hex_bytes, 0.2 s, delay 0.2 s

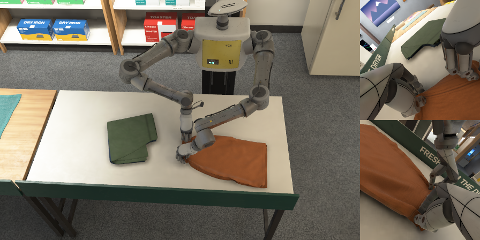R -21 1673 1165, 0 100 -1, -7 -1 -100, 2, tips 19 51 133, 18 70 135, 5 69 134, -11 64 131. L -43 1674 1025, -1 100 0, 100 1 -1, 0, tips 19 -49 131, 24 -66 136, 5 -62 136, -11 -56 132. Base. Camera 1693, -3 79 61, 100 4 0

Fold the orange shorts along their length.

8197FB7AE800800800FFF8008008008008008008008008008008008007F28187B0800800800FFF800800800800800800800800800800800800800800800
